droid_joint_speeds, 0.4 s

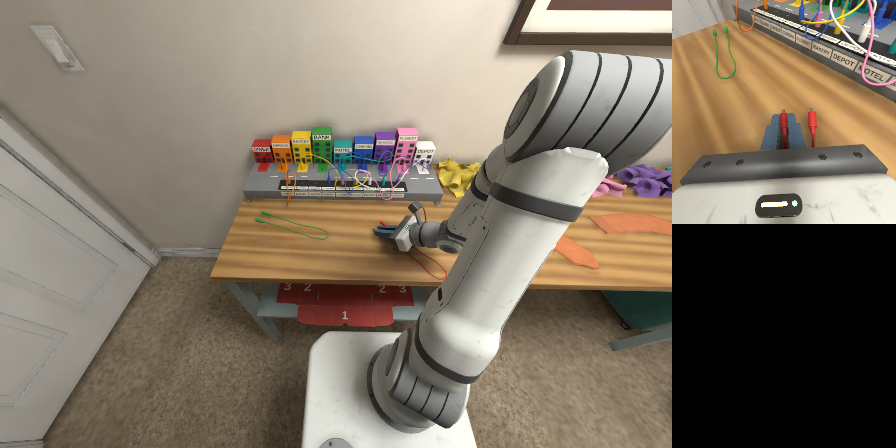R joints 25 21 143 92 56 19, 458 18 15, 51 67 -54, 80 -60 0, 10. Torso joints 350. Base. Camera 0 152 578, 65 1 -76, 2 -100 0

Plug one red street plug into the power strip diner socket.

[-0.24, -0.40, -0.15, -0.36, -0.18, 0.64, 1.00, 0.000, 0.000, 0.000, 0.000]
